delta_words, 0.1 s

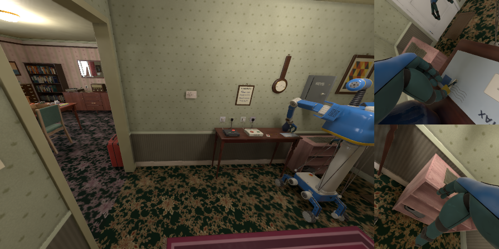R 1986 865 1408, 4 100 0, 14 0 99, 96, tips 15 -12 123, 21 106 124, 4 106 125. L 1611 801 1695, -1 100 7, -98 -2 17, 20, tips 15 -29 124, 21 -64 125, 4 -64 125. Base. Camera 838, 1 40 92, 100 -3 0

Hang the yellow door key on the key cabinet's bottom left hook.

L left 2 down 8 open 1t500500500i500500500m500500500
